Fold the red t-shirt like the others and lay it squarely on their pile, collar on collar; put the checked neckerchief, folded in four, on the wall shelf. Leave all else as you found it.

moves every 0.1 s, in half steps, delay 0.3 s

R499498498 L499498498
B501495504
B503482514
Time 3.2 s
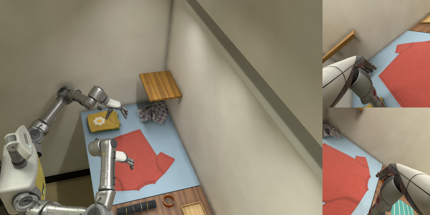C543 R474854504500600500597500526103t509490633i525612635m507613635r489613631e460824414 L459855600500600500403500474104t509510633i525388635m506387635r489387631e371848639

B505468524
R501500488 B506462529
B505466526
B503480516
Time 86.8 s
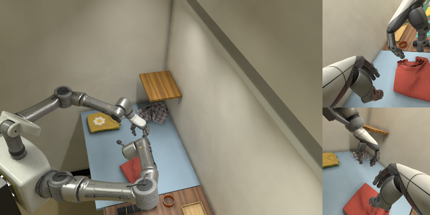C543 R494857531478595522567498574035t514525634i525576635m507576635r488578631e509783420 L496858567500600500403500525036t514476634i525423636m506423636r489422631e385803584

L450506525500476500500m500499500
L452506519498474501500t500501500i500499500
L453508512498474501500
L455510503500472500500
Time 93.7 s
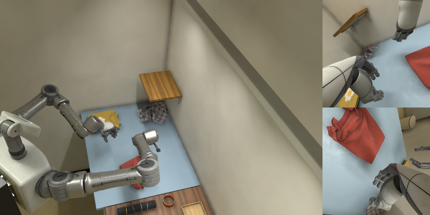C543 R519873567549562561417556510035t514525634i525576635m507576635r488578631e511794453 L452872570501600500436501424040t514477634i525421636m506421636r489421631e359813598

R459498486469548549500e492514532
R458494488473540543500e494516525
R458492490477532537500
R466490493481526531500
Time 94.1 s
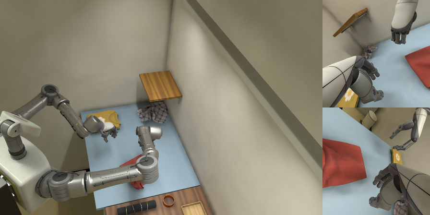C543 R513877561535592520412525541035t514525634i525576635m507576635r488578631e510797460 L452872570501600500436501424040t514477634i525421636m506421636r489421631e359813598

R473490494484520523500
R479490498489512516500
R487494499
R495496498499502503500
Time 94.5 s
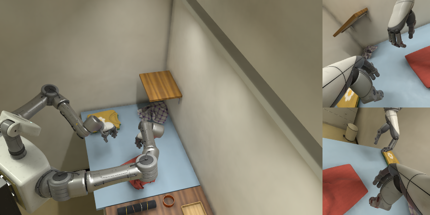C543 R505876558512599499419511557035t514525634i525576635m507576635r488578631e509799463 L452872570501600500436501424040t514477634i525421636m506421636r489421631e359813598

hold
hold
hold
R496500502 L507502490498494501500
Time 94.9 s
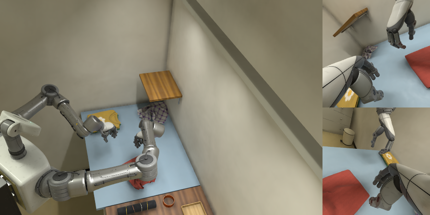C543 R502876558507600495421508560035t514525634i525576635m507576635r488578631e509799465 L452872570501600500436501424040t514477634i525421636m506421636r489421631e359813598

R495502502i500501500 L514506478498488501500
R496504502 L520508471500486500500
R496506502 L521508469500484500500t500501500i500499500m500499500r500499500
R495506502 L524510465498482501500
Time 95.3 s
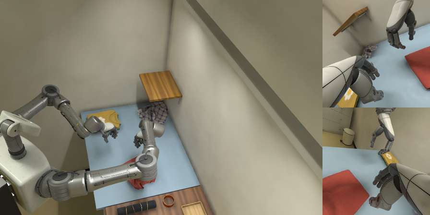C543 R502876558507600495421508560035t514525634i525576635m507576635r488578631e509799465 L454872568500600499439499421040t514477634i525421636m506421636r489421631e363814596

R495506502m500501500 L524512465498480501500e553514467
R495508502500498500500 L526512464498478501500e554514465
R492510501 L526512464498478501500t500501500r500499500e552516464
R492510501 L525516463498478501500e552520459
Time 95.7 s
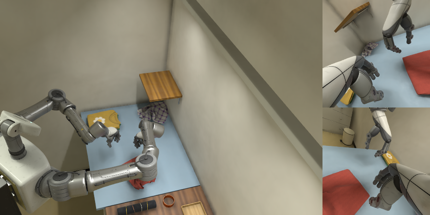C543 R502878559507600495421508560036t514525634i525577635m507577635r488578631e509800466 L460875561500600498450498413041t514478634i525420636m507420636r489420631e373818591

R493510503t500499500i500501500r500501500 L526514464499476498500i500499500m500499500e547520459
R495512502 L524516465499476498500e547518457
R495512502m500501500 L521518469498474501500t500501500r500499500e548504456
R495512502 L520516471498474501500e546488460
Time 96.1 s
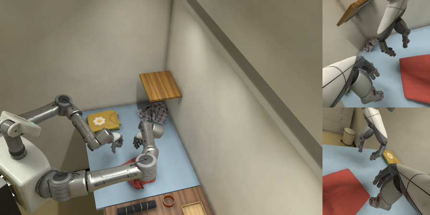C543 R501880559507600495420508559036t514525634i525577635m507577635r488578631e509802466 L465878554499600497463497407042t514478634i525420636m507420636r489419631e381820585

R494514501503498501500 L519516474498474501500i500499500e544480461
R494514501 L514518478498474501500e538480463
R496514502t500499500 L513516481497474499500t500501500m500499500e535482465
R496514502 L509516485497474499500e533484466
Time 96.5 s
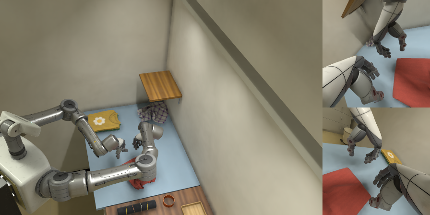C543 R501883560506600495420508559038t514524634i525578635m507578635r488579631e508803468 L470882548500600495482495402043t514479634i525419636m507419636r489419631e391821576

R494514501 L507516490498476501500e524482472
R496514500 L504514494498482501500e522494475
R495514498 L502514495500490500500
R496514500 L500516496500496500500
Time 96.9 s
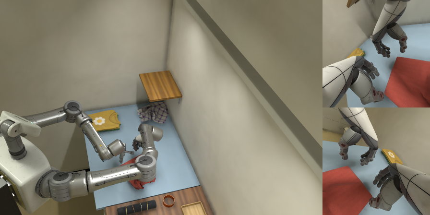C543 R500887560506600496419507559038t514523634i525578635m507578635r488579631e508806468 L473887544501600493502493400045t514480634i525419636m507419636r489418631e399817569

R496514500 L499516498
R497514499 L499516498
R497514499 L499514498
R496514500 L499512498
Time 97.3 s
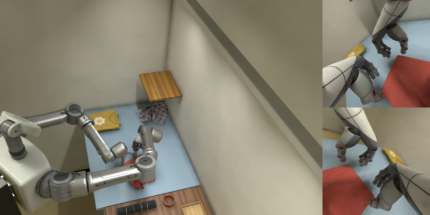C543 R500890560506600496419507559039t514523634i525578635m507578635r488579631e508808469 L475890543500600493509493401045t514480634i525419636m507419636r489418631e402817565

R496512500 L497510499
R496508500 L497510499
R497506499 L497508499
R497504499
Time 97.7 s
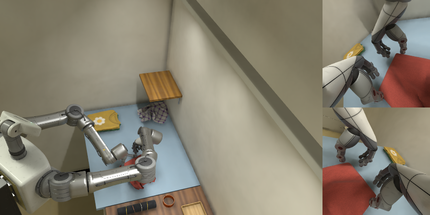C543 R500894560506600496419507559039t514523634i525578635m507578635r488579631e508811469 L475894543500600493509493401045t514480634i525419636m507419636r489418631e402820564

hold
hold
hold
hold
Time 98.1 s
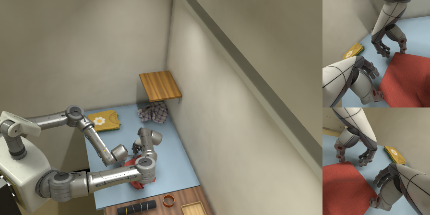C543 R500896560506600496419507559039t514523634i525578635m507578635r488579631e507812470 L475895543501600493509493401045t514480634i525419636m507419636r489418631e402821564

hold
hold
R496496500
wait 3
R497502499 L498504501
R497508499 L498508501
R497512497 L498512501
R497514497 L498514501
R497516499 L498516501
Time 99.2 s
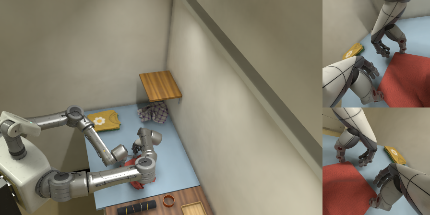C543 R500896560506600496419507559039t514523634i525578635m507578635r488579631e507812470 L475896543500600493509493401045t514480634i525419636m507419636r489418631e402821563

R496516500 L500516500
R496516500 L499516498
R497516499 L497516499
R497512499 L497514499
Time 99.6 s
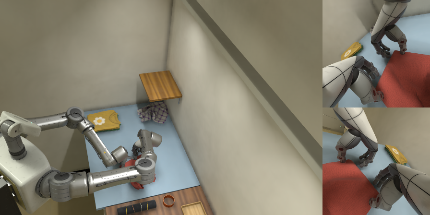C543 R500900560506600496419507559039t514523634i525578635m507578635r488579631e507814470 L475900544500600493509493401045t514480634i525419636m507419636r489418631e402823563

R497510499 L498512501
hold
hold
hold
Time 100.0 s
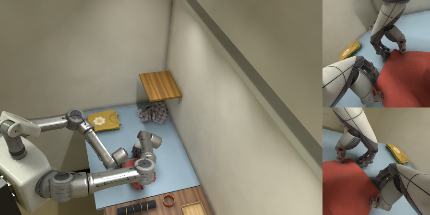C543 R500903560506600496419507559039t514523634i525578635m507578635r488579631e507816471 L476903543500600493509493401045t514480634i525419636m507419636r489418631e402825562

hold
hold
Rt500499500
Rt500502500i500499500m500498500r500498500 Lt500498500i500502500m500502500r500502500
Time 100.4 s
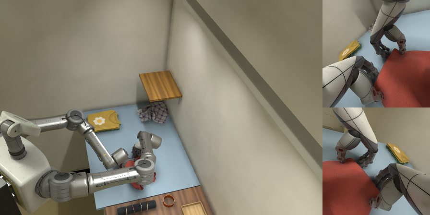C543 R500904560506600496419507559039t514523634i525578635m507578635r488579631e506817471 L476904544501600493509493401045t514480634i525419636m507419636r489418631e402826562

R496500500t500504500m500499500r500496500 Lt500496499i500503499m500502499r500505500
Rt501510498i500496499m500497499r500495500 L496500502t501490499i499506499m500504499r500506500
Rt500502500i500498500m500497500r500498500 Lt500497500i500503500r500502500
R496500502t500505499i500498500m500498500r500498500 Lt500495500i500502500r500502500
Rt501513497i499494499m500496499r500497500 L496498502t501485497i499508499m500505499r500504500
Rt502522494i499488497m500494498 Lt502476493i499513497m500508498
Rt501517495i499491498r500497500 Lt501483496i499510498r500504500
